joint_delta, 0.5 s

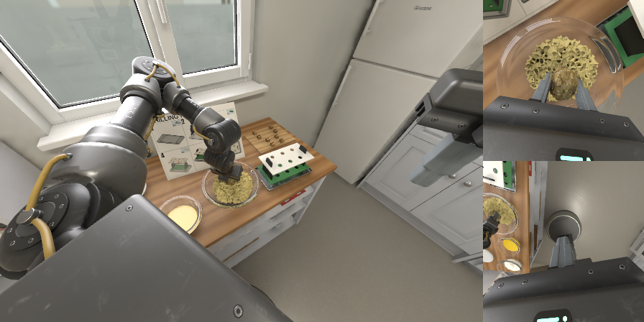R joints 161 10 -122 113 -44 58 -163, 376 -82 470, 0 0 -100, 0 -100 0, 0. L joints 102 43 -124 135 -72 -33 14, 443 323 108, 36 11 -92, 26 -97 -2, 43. Torso joints 726. Base. Head 34 46. Camera 117 46 643, 58 39 -72, 57 -82 0

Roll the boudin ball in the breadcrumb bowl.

R500500500500500501500501 L453333377453449392866499 B500500500 E500500
